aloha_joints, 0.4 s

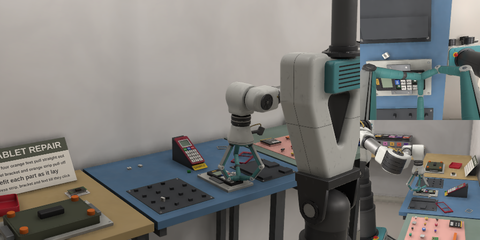R joints 73 47 -93 137 67 -88 -53, 400 -109 -7, 1 1 -100, -81 59 0, 0, tips 0 -2 163, 5 4 163, -4 4 164. Torso joints 322. Base. Camera -651 942 608, 76 -59 -26, -62 -79 -1
[1.282, 0.822, -1.628, 2.390, 1.172, -1.532, -0.932, 0.00, 0.000, -0.002, 0.163, 0.005, 0.004, 0.163, -0.004, 0.004, 0.164, 0.322, 0.000, 0.000, 0.000]

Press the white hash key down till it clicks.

[1.352, 0.779, -1.611, 2.320, 1.265, -1.535, -1.058, 0.00, 0.000, -0.011, 0.166, 0.008, 0.005, 0.165, -0.008, 0.004, 0.165, 0.321, 0.000, 0.000, 0.000]
